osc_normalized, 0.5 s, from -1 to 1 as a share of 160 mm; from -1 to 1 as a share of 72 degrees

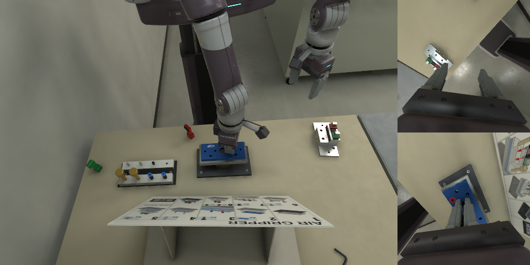R 460 2 92, -1 0 -100, 92 -39 -1, 9. L 343 249 190, 1 0 -100, -92 -39 -1, 72. Base. Camera 837 -75 719, -59 -2 -81, 11 99 -10

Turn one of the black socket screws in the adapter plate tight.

[0.002, -0.001, 0.000, -0.001, -0.003, -0.207, 1.00, 0.000, 0.000, 0.000, 0.000, 0.000, 0.000, -0.53, 0.000, 0.000, 0.000]
